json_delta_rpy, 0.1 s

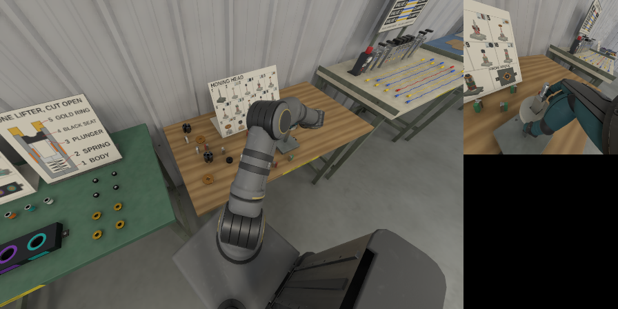R 220 -555 146, 46 4 -89, 7 -100 -1, 34, tips 13 7 104, 13 70 105, 5 37 53. Base. Camera -9 104 731, 42 -43 -80, -72 -70 0

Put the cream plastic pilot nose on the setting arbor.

{"arm": {"position": {"x": -0.1, "y": 0.0, "z": -20.3}, "grip": 0.23}}
